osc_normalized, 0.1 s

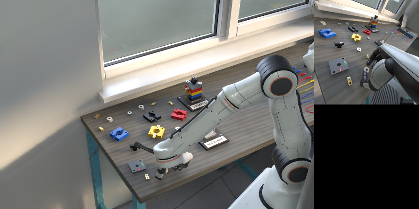R 474 178 9, 24 3 -97, 26 -97 4, 15, tips 24 41 155, 25 93 156, 9 62 105, -14 57 94, -30 55 85. Base. Camera -245 1021 1128, 54 -60 -59, -74 -67 0

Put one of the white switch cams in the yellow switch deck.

[0.000, 0.000, 0.000, 0.000, 0.000, 0.000, 0.85, 0.000, 0.036, -0.006, 0.000, -0.029, 0.001, 0.000, 0.000, 0.000, 0.000, 0.000, 0.000, 0.000, 0.000, 0.000, 0.000, 0.000, 0.000]
